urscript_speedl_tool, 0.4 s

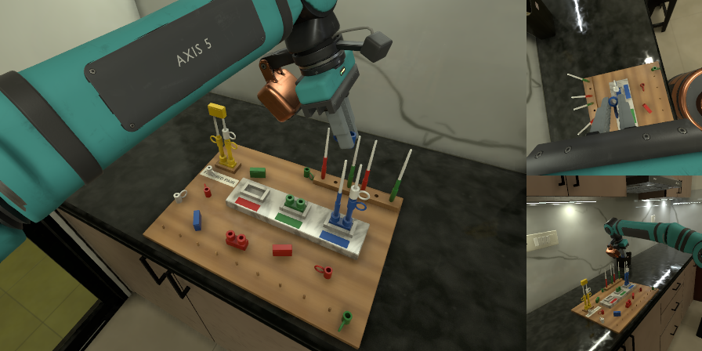R 116 314 378, 37 91 -21, -48 0 -88, 14. Camera 587, -4 72 69, 100 6 0

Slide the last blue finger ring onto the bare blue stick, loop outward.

speedl(in_tool([-0.012, 0.000, 0.028, 0.01, 0.00, -0.02]), a=5)
rq_move(255)
